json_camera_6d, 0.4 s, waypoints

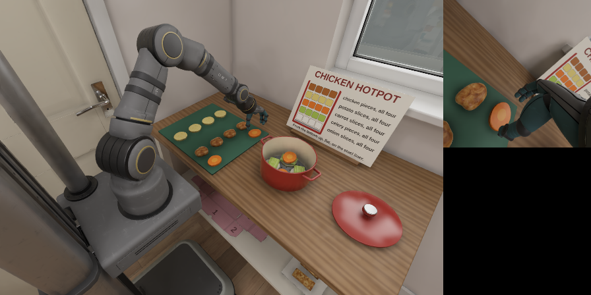R 141 -96 944, 4 75 67, 83 -40 39, 61, tips 12 2 104, 18 76 106, 3 76 105. Base. Camera 625, -4 -74 -67
{"arm": {"position": [0.141, -0.096, 0.944], "rotation": [-0.558, -0.535, 0.634, 0.829, -0.397, 0.394], "gripper": 0.061, "thumb": [0.012, 0.002, 0.104], "index": [0.018, 0.076, 0.106], "middle": [0.003, 0.076, 0.105]}, "base": [0.000, 0.000, 0.000]}

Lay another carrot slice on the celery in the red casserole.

{"arm": {"position": [0.142, -0.067, 0.969], "rotation": [-0.557, -0.536, 0.635, 0.829, -0.396, 0.394], "gripper": 0.067, "thumb": [0.012, 0.000, 0.104], "index": [0.018, 0.079, 0.106], "middle": [0.003, 0.079, 0.105]}, "base": [0.000, 0.000, 0.000]}
